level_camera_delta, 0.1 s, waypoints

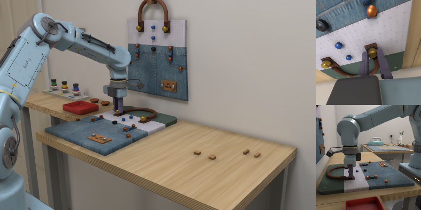R -150 352 1192, 0 100 0, -69 0 72, 18. Camera 393, 0 27 96, 100 1 0

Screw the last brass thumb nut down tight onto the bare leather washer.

R500500500500499500510
